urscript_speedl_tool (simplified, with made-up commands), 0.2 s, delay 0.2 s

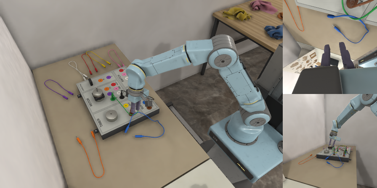R -47 751 577, -12 94 -32, 62 32 71, 23. Base. Camera 918, -1 74 67, 100 2 0

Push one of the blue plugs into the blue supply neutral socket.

speedl(in_tool([0.014, -0.012, 0.074, 0.30, 0.14, 0.57]), a=5)
rq_move(174)
set_base([0.000, 0.000, 0.00])
